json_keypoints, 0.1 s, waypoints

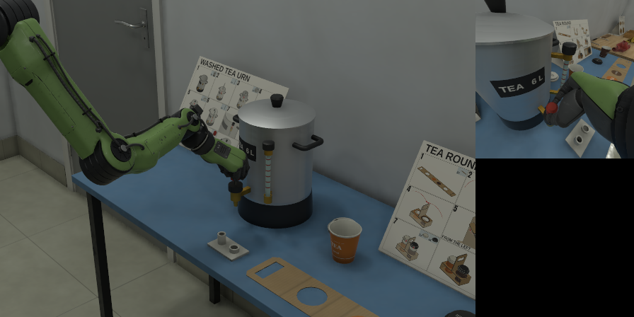R 483 -473 164, 46 9 -88, 11 -99 -4, 13, tips 15 27 124, 15 64 125, 7 45 63, -10 43 55. Base. Camera -993 -1206 1026, 80 40 -44, 44 -90 -1
{"arm": {"points": [427.8, -483.6, 269.9, 481.4, -456.9, 164.7, 484.8, -489.3, 163.3], "thumb": [15.3, 26.9, 124.2], "index": [15.1, 63.6, 125.4], "middle": [7.0, 45.3, 62.7], "ring": [-9.9, 42.9, 55.4]}, "base": [0.0, 0.0, 0.000]}

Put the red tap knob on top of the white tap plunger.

{"arm": {"points": [427.6, -483.8, 269.7, 481.0, -455.4, 164.5, 484.9, -491.0, 163.0], "thumb": [15.3, 23.9, 124.2], "index": [15.1, 66.7, 125.4], "middle": [6.9, 45.4, 62.7], "ring": [-9.9, 42.9, 55.3]}}
